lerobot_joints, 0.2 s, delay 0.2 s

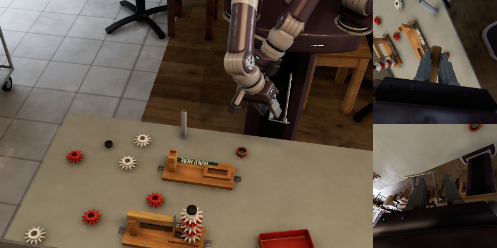R joints -1 41 6 90 -147 -59 7, 475 -75 1082, -18 46 -87, -48 -81 -33, 36. L joints -41 6 47 87 -137 -16 -133, 387 -149 1092, 22 -45 -87, -66 58 -47, 19. Torso joints 823. Base. Camera 1476 -172 2001, -70 -10 -71, -15 99 1
{"right_j1.pos": -1.5, "right_j2.pos": 40.7, "right_j3.pos": 5.9, "right_j4.pos": 90.1, "right_j5.pos": -147.0, "right_j6.pos": -58.9, "right_j7.pos": 6.5, "right_grip.pos": 39, "left_j1.pos": -40.9, "left_j2.pos": 5.9, "left_j3.pos": 47.0, "left_j4.pos": 87.3, "left_j5.pos": -136.6, "left_j6.pos": -16.1, "left_j7.pos": -132.6, "left_grip.pos": 21, "t1.pos": 822.6, "forward.pos": 0.0, "left.pos": 0.0, "turn_left.pos": 0.0}

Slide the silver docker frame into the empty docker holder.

{"right_j1.pos": 1.0, "right_j2.pos": 38.7, "right_j3.pos": 3.7, "right_j4.pos": 88.6, "right_j5.pos": -149.8, "right_j6.pos": -64.5, "right_j7.pos": 8.1, "right_grip.pos": 39, "left_j1.pos": -40.9, "left_j2.pos": 5.9, "left_j3.pos": 46.8, "left_j4.pos": 87.5, "left_j5.pos": -136.9, "left_j6.pos": -15.9, "left_j7.pos": -132.4, "left_grip.pos": 0, "t1.pos": 822.7, "forward.pos": 0.0, "left.pos": 0.0, "turn_left.pos": 0.0}
